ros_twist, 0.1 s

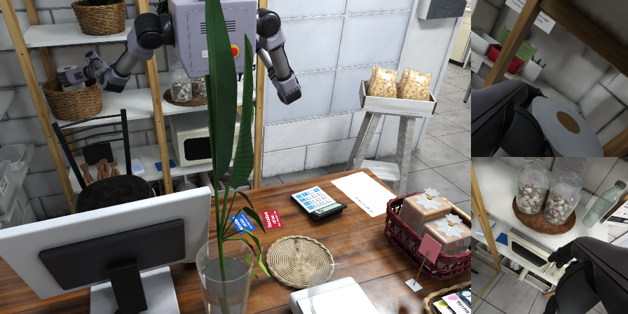R 320 -169 205, -28 19 -94, 96 2 -28, 96, tips 15 -12 123, 26 105 124, 5 106 125, -16 106 122, -40 102 103. L 670 628 219, 86 40 -33, 43 -90 2, 88, tips 14 11 123, 25 -91 125, 5 -93 125, -15 -89 121, -36 -86 110. Base. Camera -1296 310 838, 81 -25 -54, -30 -96 -1

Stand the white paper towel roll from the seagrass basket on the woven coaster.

right_twist: {linear: {x: 0.000, y: 0.000, z: 0.000}, angular: {x: 0.00, y: 0.00, z: 0.00}}
right_gripper: {position: 0.096}
right_thumb: {thumb_x: 0.000, thumb_y: 0.000, thumb_z: 0.000}
right_index: {index_x: 0.000, index_y: 0.000, index_z: 0.000}
right_middle: {middle_x: 0.000, middle_y: 0.000, middle_z: 0.000}
right_ring: {ring_x: 0.000, ring_y: 0.000, ring_z: 0.000}
right_little: {little_x: 0.000, little_y: 0.000, little_z: 0.000}
left_twist: {linear: {x: -0.067, y: -0.018, z: 0.067}, angular: {x: 0.10, y: -0.53, z: 0.07}}
left_gripper: {position: 0.071}
left_thumb: {thumb_x: 0.000, thumb_y: 0.000, thumb_z: 0.000}
left_index: {index_x: 0.000, index_y: 0.000, index_z: 0.000}
left_middle: {middle_x: 0.000, middle_y: 0.000, middle_z: 0.000}
left_ring: {ring_x: 0.000, ring_y: 0.000, ring_z: 0.000}
left_little: {little_x: -0.001, little_y: 0.009, little_z: -0.001}
cmd_vel: {linear: {x: 0.000, y: 0.000}, angular: {z: 0.00}}
